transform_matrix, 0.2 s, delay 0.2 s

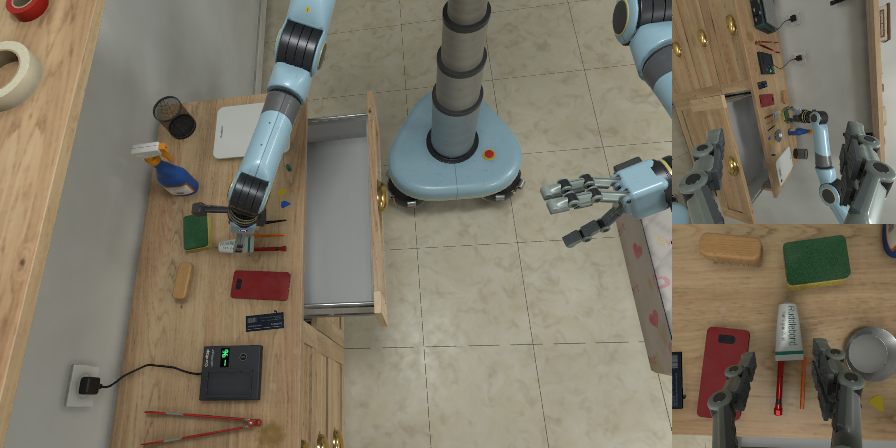R 575 -584 894, 3 -44 -90, -100 -5 0, 57. L 695 37 1174, 21 -91 -36, -21 -40 89, 104. Camera 950 -179 1878, -36 -16 -92, 0 99 -17
right matrix: 0.044 -0.999 0.026 0.575 -0.896 -0.051 -0.441 -0.584 0.442 -0.004 -0.897 0.894; gripper: 0.057
left matrix: 0.954 -0.208 0.215 0.695 0.117 -0.403 -0.908 0.037 0.275 0.891 -0.360 1.174; gripper: 0.104

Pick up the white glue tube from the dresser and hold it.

right matrix: 0.044 -0.999 0.026 0.575 -0.896 -0.051 -0.441 -0.584 0.442 -0.004 -0.897 0.856
left matrix: 0.954 -0.208 0.214 0.695 0.116 -0.403 -0.908 0.037 0.275 0.891 -0.360 1.137
